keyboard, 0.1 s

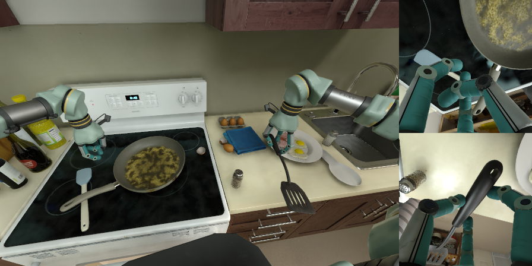R 291 428 439, -6 100 -2, 99 5 -11, 44, tips 0 -8 145, 33 24 147, -32 24 148. L -393 462 416, 0 100 0, 99 0 14, 21, tips 0 -29 103, 12 -7 147, -12 -7 147. Base. Head -15 40. Camera 651, 0 65 76, 100 0 0

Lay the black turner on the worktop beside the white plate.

R> a1 f6 s3 q8 x15 L> thumb 0 1 -1
